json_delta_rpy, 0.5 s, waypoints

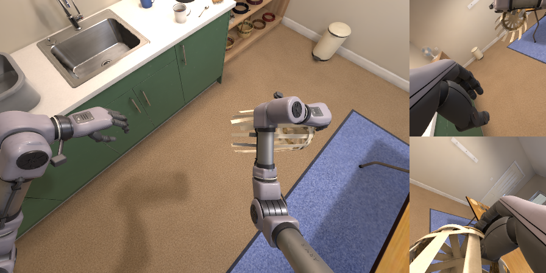R 529 -389 363, 7 -36 -93, 19 -91 37, 1, tips 15 38 123, 21 54 124, 5 53 124, -12 56 121, -29 52 109. L 449 281 414, 11 -13 -98, -63 75 -17, 32, tips 15 -24 124, 23 -70 125, 5 -71 125, -13 -71 122, -33 -71 109. Base. Head 0 66. Camera 220 1 910, 41 0 -91, 0 -100 0

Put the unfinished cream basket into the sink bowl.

{"right": {"position": {"x": 0.0, "y": -1.2, "z": 0.9}, "rotation": {"roll": 0.2, "pitch": 0.0, "yaw": 0.0}, "grip": 0.00, "thumb": {"thumb_x": 1.0, "thumb_y": 7.1, "thumb_z": -2.1}, "index": {"index_x": 0.1, "index_y": -5.8, "index_z": -2.1}, "middle": {"middle_x": 0.0, "middle_y": -4.4, "middle_z": -2.4}, "ring": {"ring_x": -0.1, "ring_y": -0.1, "ring_z": 0.0}, "little": {"little_x": -0.2, "little_y": -0.1, "little_z": 0.0}}, "left": {"position": {"x": -0.2, "y": -0.9, "z": -0.3}, "rotation": {"roll": -0.1, "pitch": 0.0, "yaw": 0.1}, "thumb": {"thumb_x": 0.1, "thumb_y": 0.3, "thumb_z": 0.0}, "index": {"index_x": 0.0, "index_y": -0.2, "index_z": -0.3}, "middle": {"middle_x": 0.0, "middle_y": -0.1, "middle_z": 0.0}, "ring": {"ring_x": -0.5, "ring_y": -0.2, "ring_z": 0.0}, "little": {"little_x": -0.1, "little_y": 0.0, "little_z": 0.0}}, "base": {"forward": 17.3, "left": 7.7, "turn_left": 1.1}}
